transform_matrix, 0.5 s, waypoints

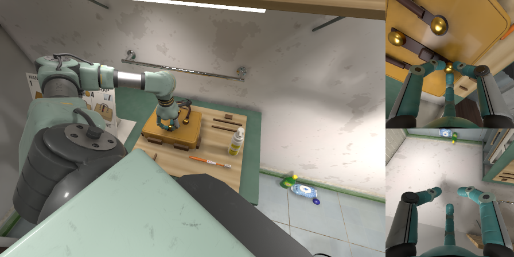R 478 -299 425, 60 13 -79, -4 99 13, 38, tips 0 -27 147, 23 13 146, -23 13 146. L 356 438 94, 0 0 -100, 0 -100 0, 18, tips 0 15 146, 15 -9 146, -15 -9 146. Base. Head 42 53. Camera 80 50 695, 44 40 -80, 67 -74 0
right matrix: -0.798 -0.044 0.601 0.478 0.044 0.990 0.132 -0.299 -0.601 0.132 -0.788 0.425; gripper: 0.038; thumb: 0.000 -0.027 0.147; index: 0.023 0.013 0.146; middle: -0.023 0.013 0.146
left matrix: 1.000 0.003 0.001 0.356 0.003 -1.000 -0.002 0.438 0.001 0.002 -1.000 0.094; gripper: 0.018; thumb: 0.000 0.015 0.146; index: 0.015 -0.009 0.146; middle: -0.015 -0.009 0.146
base: 0.000 0.000 0.000
head: 0.736 0.924

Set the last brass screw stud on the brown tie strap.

right matrix: -0.798 -0.044 0.601 0.478 0.045 0.990 0.133 -0.298 -0.601 0.133 -0.788 0.425; gripper: 0.037; thumb: 0.000 -0.028 0.147; index: 0.023 0.013 0.147; middle: -0.023 0.014 0.147
left matrix: 0.995 -0.102 -0.003 0.356 -0.102 -0.995 0.001 0.439 -0.003 -0.001 -1.000 0.092; gripper: 0.003; thumb: 0.000 0.011 0.144; index: 0.006 -0.006 0.142; middle: -0.005 -0.007 0.142
base: 0.000 0.000 -0.001
head: 0.734 0.924
